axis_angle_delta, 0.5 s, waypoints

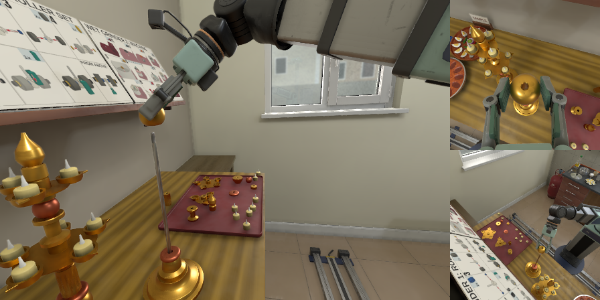R 674 -227 390, 70 26 -67, 35 -94 0, 46. Camera 474 121 403, 19 -95 -25, -98 -18 -6

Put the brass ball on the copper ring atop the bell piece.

position: 0.0 0.6 -0.5; rotation: -0.57 0.81 -0.14 0.2; gripper: 3.6
